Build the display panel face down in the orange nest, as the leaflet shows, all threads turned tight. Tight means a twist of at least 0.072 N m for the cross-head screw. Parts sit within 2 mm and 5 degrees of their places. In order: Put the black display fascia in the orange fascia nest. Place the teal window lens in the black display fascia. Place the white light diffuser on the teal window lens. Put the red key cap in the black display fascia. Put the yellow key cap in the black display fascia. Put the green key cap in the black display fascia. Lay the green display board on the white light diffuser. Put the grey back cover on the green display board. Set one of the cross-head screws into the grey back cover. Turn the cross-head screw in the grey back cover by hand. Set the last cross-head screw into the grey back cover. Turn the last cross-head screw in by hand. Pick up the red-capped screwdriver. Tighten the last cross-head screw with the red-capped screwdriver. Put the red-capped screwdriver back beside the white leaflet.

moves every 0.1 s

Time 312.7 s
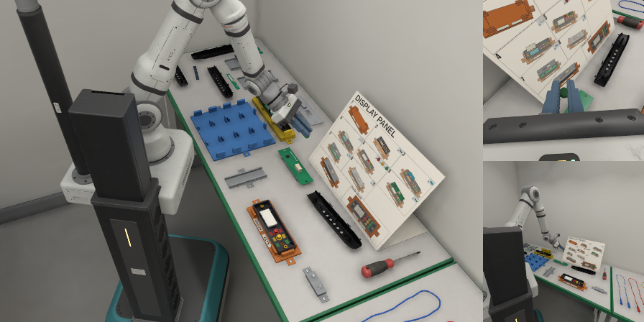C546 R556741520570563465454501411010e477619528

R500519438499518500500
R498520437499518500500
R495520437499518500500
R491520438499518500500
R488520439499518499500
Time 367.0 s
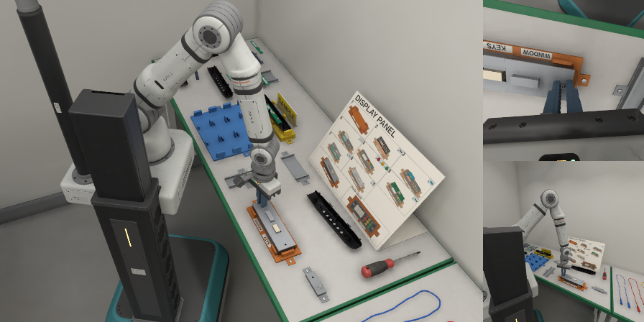C546 R517774477500600500447500585008e487628488

R500500500500563500500
R500500500500564500500
R500500500500564500500
R500500500500563500500
R500500500500563500500
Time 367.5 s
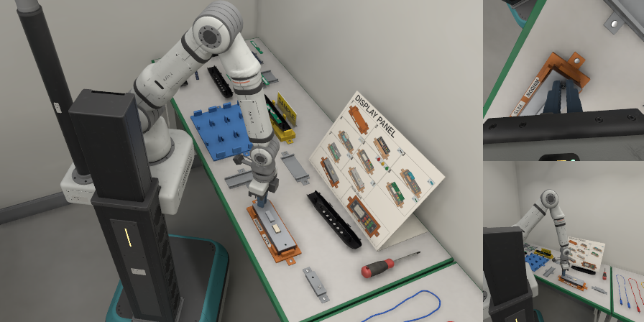C546 R517774477500600500552500585008e487628488

R500500500500563500500
R500500500500563500500
R500500500500563500500
R500500500500564500500
R500500500500564500500
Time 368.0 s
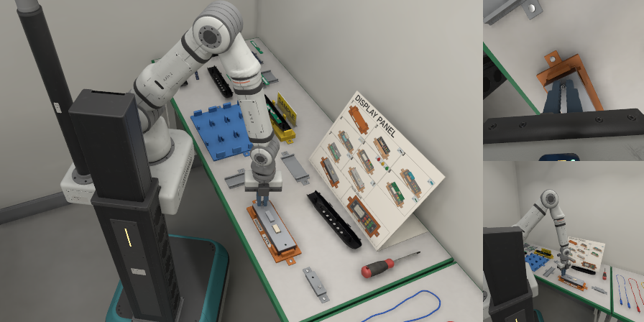C546 R517774477500600500600500491008e487628488

R500500500500563500500
R500500500500563500500
R500500500500563500500
R500500500500564500500
R500500500500563500500
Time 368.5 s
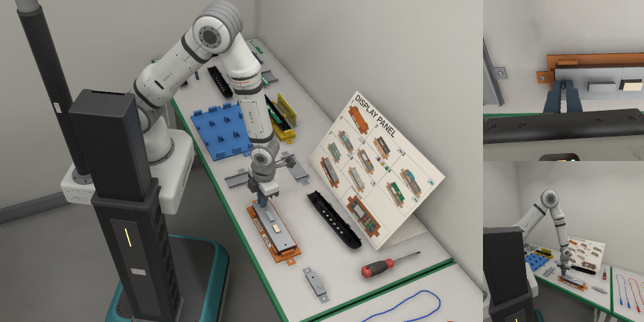C546 R517774477500600500536500407008e487628488

R500500500500559500510
R500500500500539500507
hold
R500500501500503500500
hold
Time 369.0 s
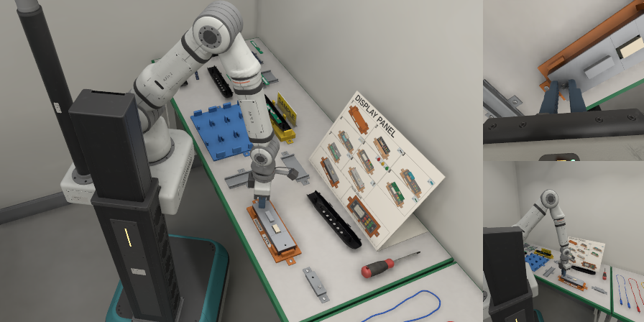C546 R517774478500600500491500400015e487628488

hold
hold
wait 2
R500500500500477500500
R500500500500454500500
R500500500500441500500
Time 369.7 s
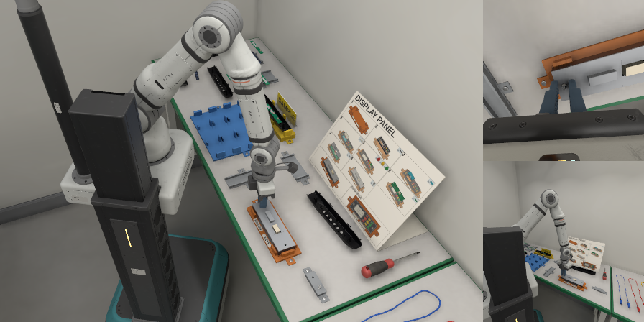C546 R517774478500600500531500405015e487628488

R500500500500440500500
R500500500500441500500
R500500500500441500500
R500500500500441500500
R500500500500440500500
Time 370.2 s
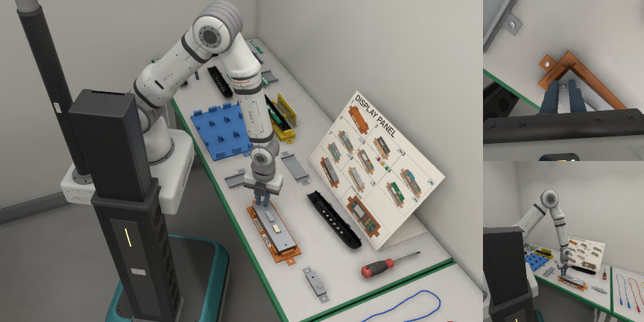C546 R517774478500600500598500479015e487628488

R500500500500440500500
R500500500500440501500
R500500499500441501500
R500500500500441500500
R500500500501441500500
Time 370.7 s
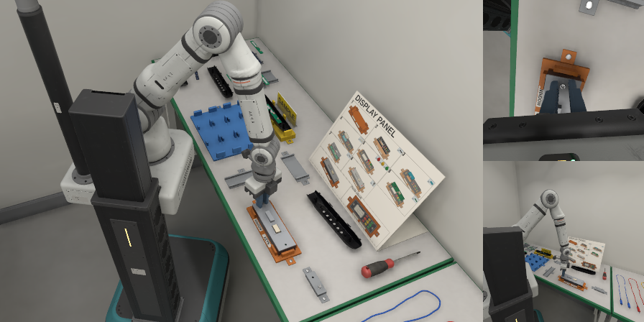C546 R517774477500600500567500574015e487628488

R499501500501440500500
R500501500500440500500
R500501500500440500500
R501501500500441500500
R501501500500445500485
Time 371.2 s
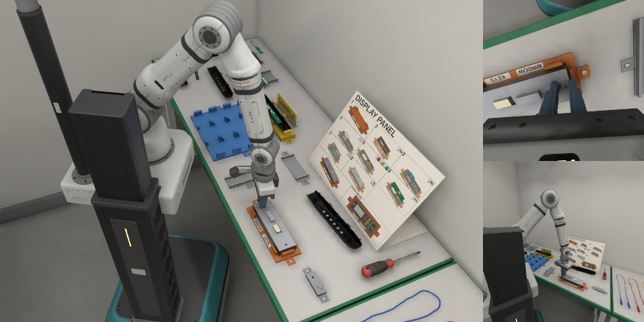C546 R517774477499600500470500595015e487628488

R501501500500464500500
R501501501500485500500
hold
hold
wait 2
R500501501501523500500
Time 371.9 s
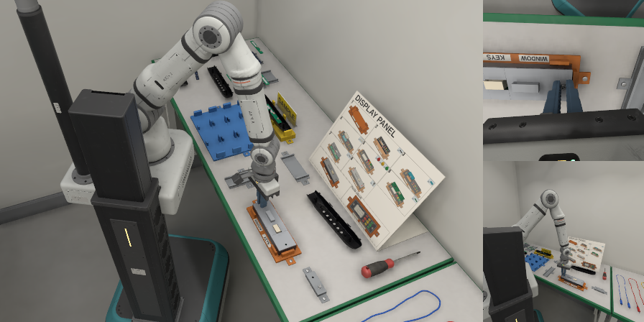C546 R517774477499600500449500586008e487628488

R500501501500546500500
R500501500500559500500
R500501500500560500500
R501501500500561500500
R501501500500561500500
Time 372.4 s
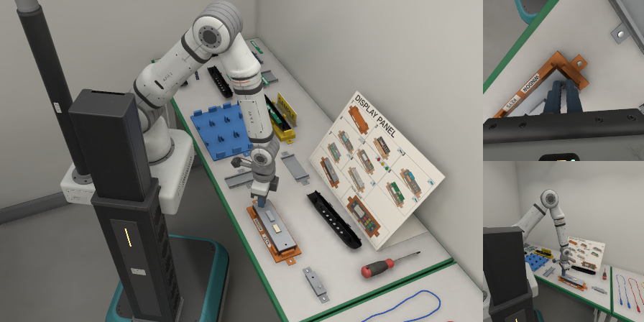C546 R517774477500600500537500593008e487628488

R500501500500561500500
R500501499500560500500
R500501499500560500500
R500501499500561500500
R500501499500561500500
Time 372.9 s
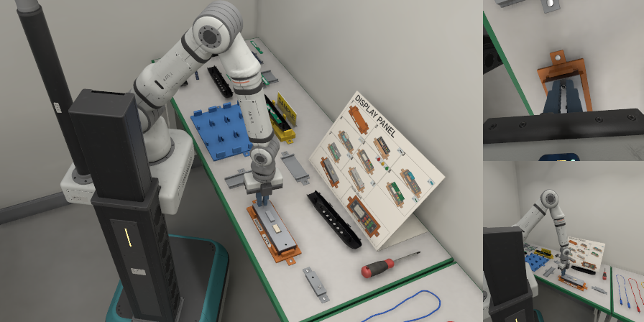C546 R517774478500600500599500515008e487628488

R500501499500560500500
R500501499500560501500
R500500499500561501500
R500500500500561500500
R500501500499560500500
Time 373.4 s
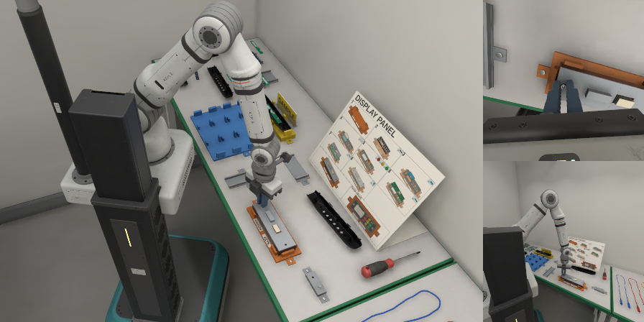C546 R517774477499600501562501422008e487628488

R499501500499559500500
R499500500500556500510
R499500500500537500506
hold
hold
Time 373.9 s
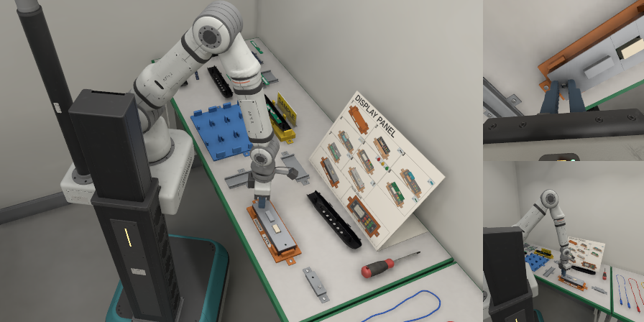C546 R517774477500600500493500400014e487628488

R500500500500500500500
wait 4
R500498500
R501493500
R504485497500497500500
R509478493500492499500
R518476485499481498500
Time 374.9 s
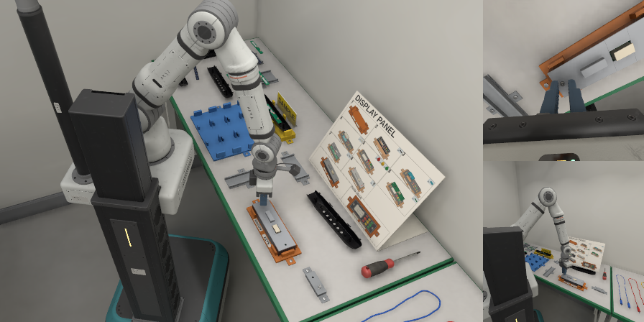C546 R519768476500600500498500400014e484625489

R527479478498471497507
R531486472498464498500
R531493470498460499500
R528498469498458500500
R526501469498458500500
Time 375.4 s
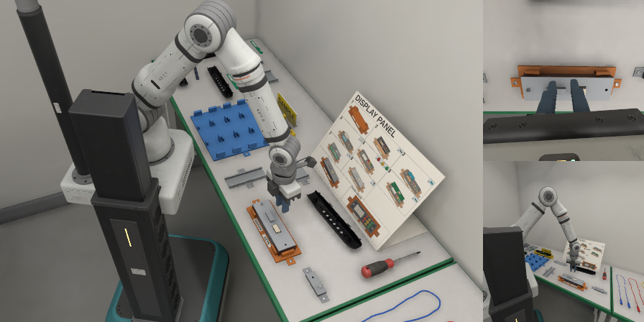C546 R533762463503600498556497417021e484626484

R524502468498458501500
R522501467498458501500
R521501467498458501500
R519501467499458501500
R518501467499458501500
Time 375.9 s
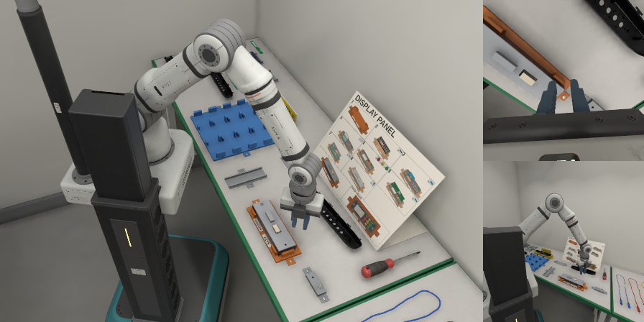C546 R544763446503600499597497477021e489634476

R517501466498459500500
R515501466498458500500
R514501465498458501500
R513500465498458501500
R511501465498458501500
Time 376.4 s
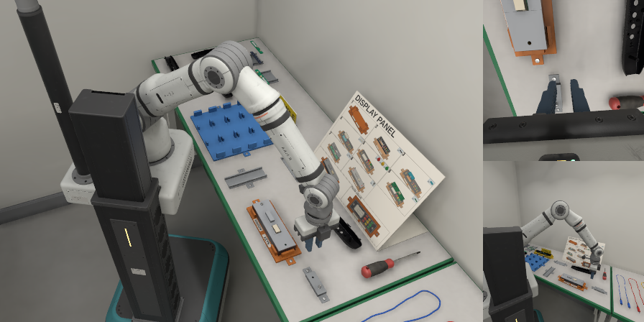C546 R552763428503600498588499548021e493642467

R509501466499458501500
R508503466499459501500
R505507468500460501500
R502511471500462502500
R500511478500470502500
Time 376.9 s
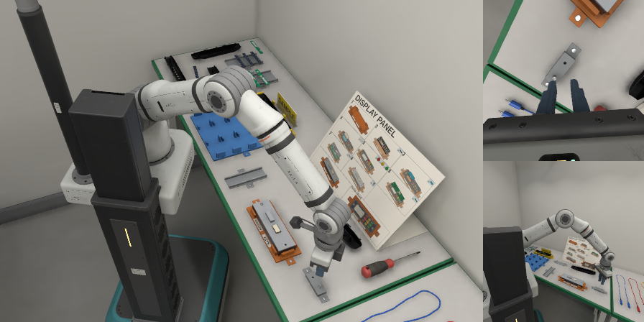C546 R555766412501600500535500594021e495653457

R500509486500480501500
R499505494500490500500
hold
hold
hold
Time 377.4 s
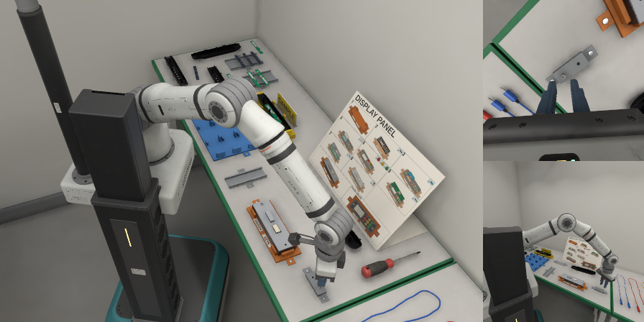C546 R555769408500600500517500599021e495656455

hold
R500504500
R500509500
R500515500500500501500
R500518500
R500518500
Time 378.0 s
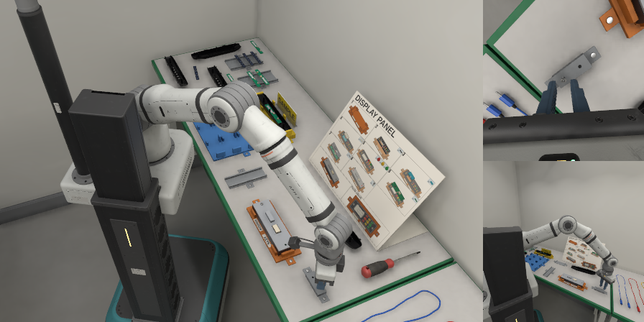C546 R555774408500600500517500599021e497660454

R500514500
R500509500
R500505500
hold
hold
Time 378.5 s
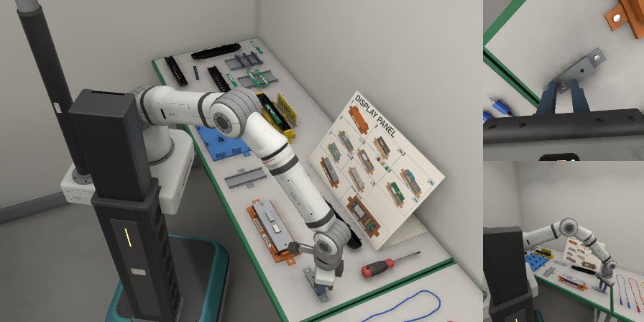C546 R555778408500600500517500599021e498662453

hold
R500500501500500500479
hold
hold
hold
hold
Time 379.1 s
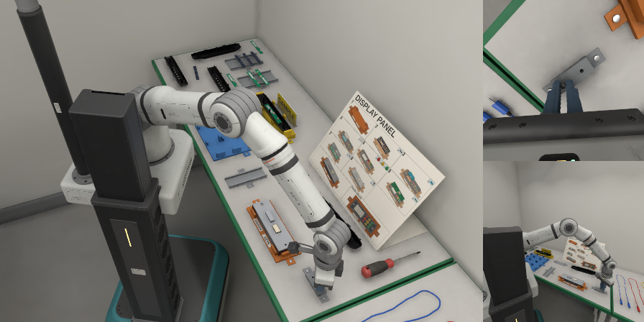C546 R555778408500600500517500599008e498662453

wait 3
R500497500
R500492500
R499484503500498500500
R496477509500495499500
R491472520499489499500
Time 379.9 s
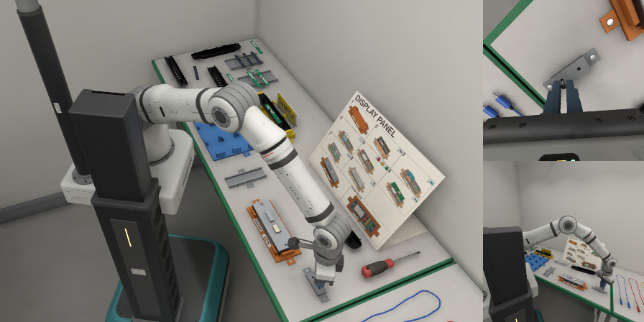C546 R555773409500600500514500599008e496658455

R484471530499483499500
R478476539499478499500
R473484543499477500500
R469494545500477501500
R467501543501479502500
